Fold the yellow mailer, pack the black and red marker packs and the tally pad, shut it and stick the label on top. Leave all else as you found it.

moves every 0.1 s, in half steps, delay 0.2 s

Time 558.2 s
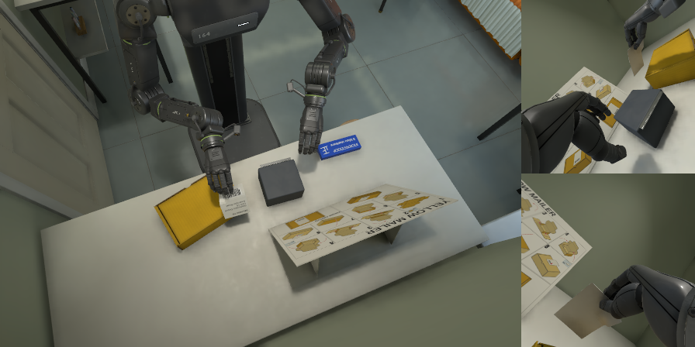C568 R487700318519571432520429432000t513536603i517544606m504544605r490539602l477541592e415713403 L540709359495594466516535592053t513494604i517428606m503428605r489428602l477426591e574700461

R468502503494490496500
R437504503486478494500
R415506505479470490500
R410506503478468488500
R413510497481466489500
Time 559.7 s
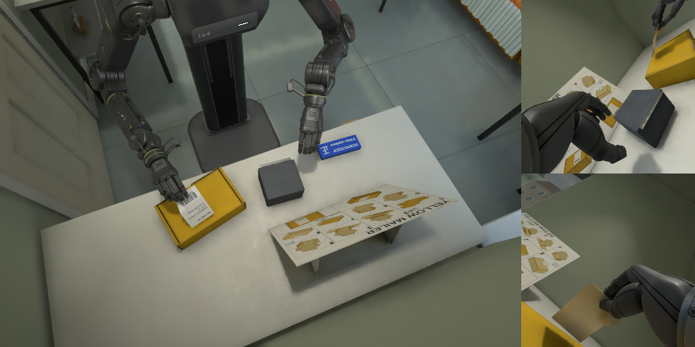C568 R456703315549553430530415457000t513536604i517544605m504544605r490539602l477541592e385702416 L540709359495594466516535592053t513494604i517428606m503428605r489428602l477426591e574700461

hold
R501498502
R503498501
hold
hold
hold
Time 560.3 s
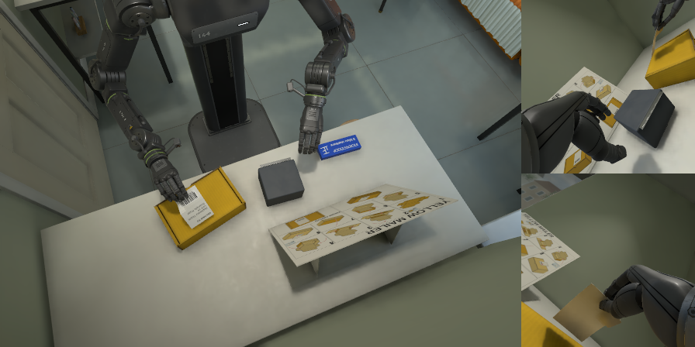C568 R456703315549553430530415457000t513536604i516544605m504544605r490538602l477541592e385702416 L540709359495594466516535592053t513494604i517428606m503428605r489428602l477426591e574700461

R495514503
R490528503
R485538510
R484538517
R483536524
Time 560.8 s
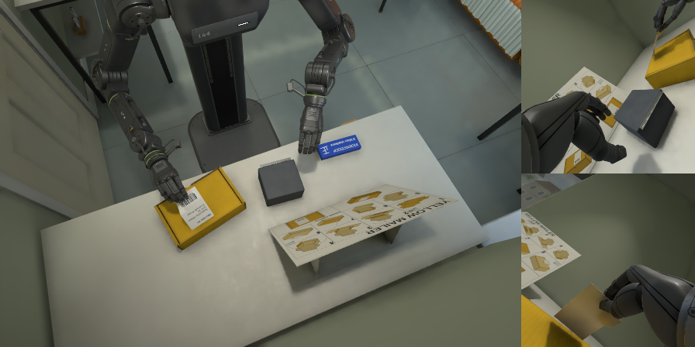C568 R455706315549553430530415457000t513536604i516544605m504544605r490538602l477541592e386703417 L540709359495594466516535592053t513494604i517428606m503428605r489428602l477426591e574700461

R483536524
R487538522
R488538520
R488542517
R489540514
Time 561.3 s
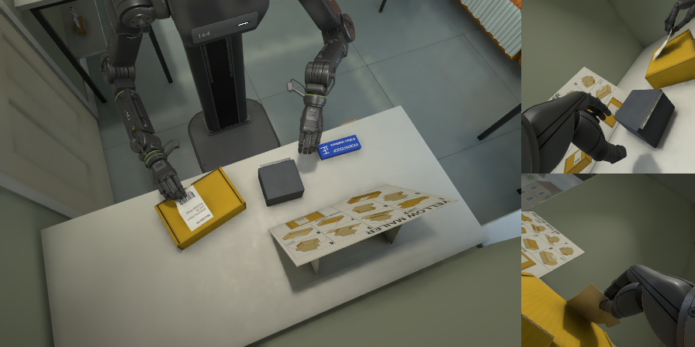C568 R452714319549553430530415457000t513536604i516544605m504544605r490538602l477541592e391705425 L540709359495594466516535592053t513494604i517428606m503428605r489428602l477426591e574700461

R494528510
hold
Rt501512495m500497498r500498499
hold
hold
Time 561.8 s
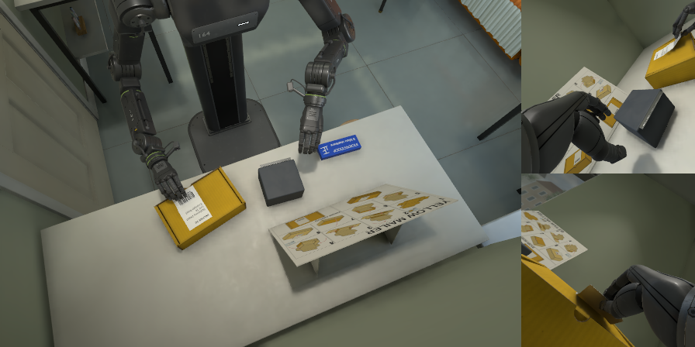C568 R451721322549553430530415457000t513536604i516544605m504544605r489540602l477541592e395707429 L540709359495594466516535592053t513494604i517428606m503428605r489428602l477426591e574700461

Rm500497499r501497498
Rt501506498i500494498m500498500r501498499
Rt501500500i501500500m501500500r500500501
Rt500499500i500501500m500501500r500501500l500501500
Rt500498500i500502500m500502500r500502500l500502500
Rt500498500i499502500m500503500r500503499l500503500
